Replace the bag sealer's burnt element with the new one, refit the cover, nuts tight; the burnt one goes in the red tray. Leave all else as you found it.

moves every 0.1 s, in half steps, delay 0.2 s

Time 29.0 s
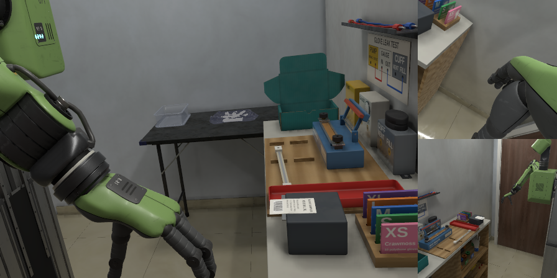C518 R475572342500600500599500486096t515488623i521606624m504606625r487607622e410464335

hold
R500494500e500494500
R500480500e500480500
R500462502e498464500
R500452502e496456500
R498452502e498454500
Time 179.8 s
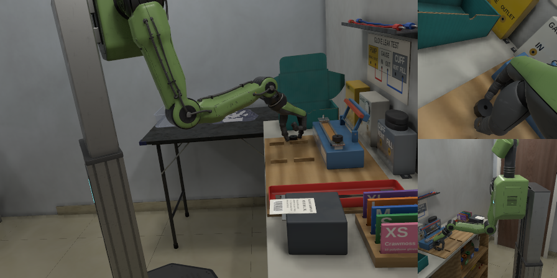C518 R562608553500600500595500530017t515525625i515570626m506544574r490540566e473565514

Rt499506500i500493500
Rt500504499i500495499
Rt501510497i502490497m500499498r500500498
Rt502515495i503485495m500500497r500500497
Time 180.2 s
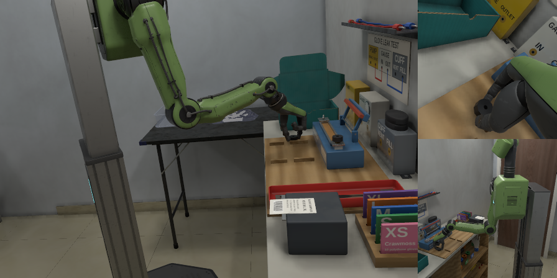C518 R562608553500600500595500530012t515527625i515566626m506544574r490540566e473565514

R500490500t502517495i503484495
R498474501t502518495i502483495m500500497r500500497
R506454500500502500500m500500497r500500497
R519442499500504500500m500500497
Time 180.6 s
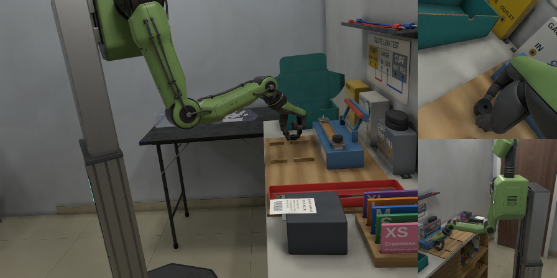C518 R562605553500600500595500530011t515528624i516565626m506544571r490540562e473565514

R540434500500508500500m500500497r500500497
R561430498500510500500
R570432499500510500500m500500497r500501497
R570438499500510500500
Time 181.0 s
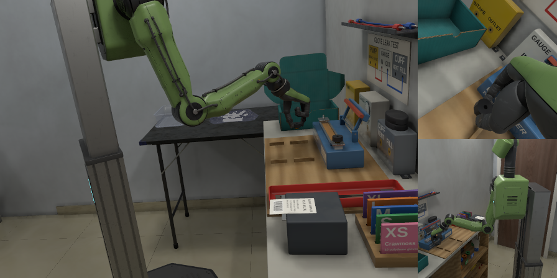C518 R569593553500600500597500526011t515528625i516565626m506544567r490540559e482563515

R563448498500510500500t502517495i502483494m500500497
R557462498500508500500r500501499
R548478497m500501498
R538488499500504500500
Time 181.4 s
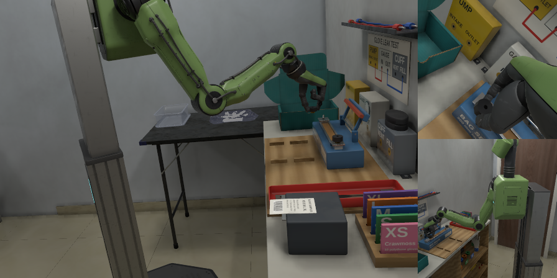C518 R583581553500600500598500519011t516528625i515564626m506544564r490542557e495557518

R525494499r499501499
R513498500
R504500499499500498500
hold
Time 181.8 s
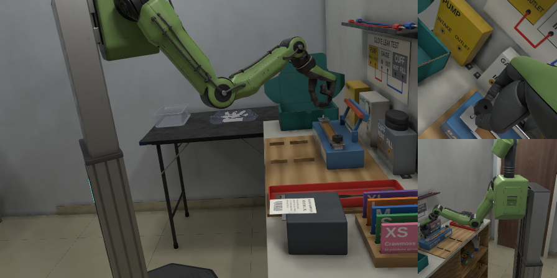C518 R588580553500600500599500517011t516528625i515564625m506545563r489543556e500554519

hold
R500502500
R500508500
R500512500
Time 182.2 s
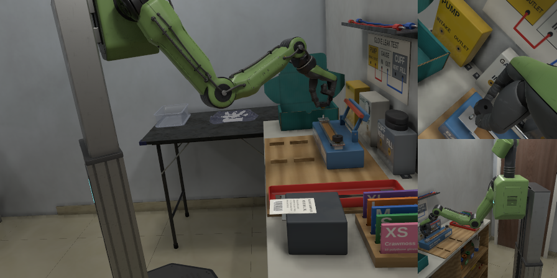C518 R588581553500600500598500517011t516528625i515564625m506545563r489543555e500554519

R499512498
R499510498
R502512499
R502512499
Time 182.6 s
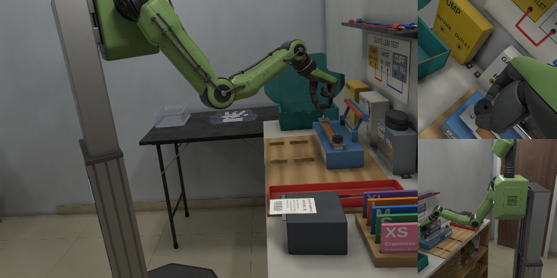C518 R588583552500600500598500517011t516528625i515564625m506545563r489543555e499555519

R500512500
R500512500
R500510500
R500510500
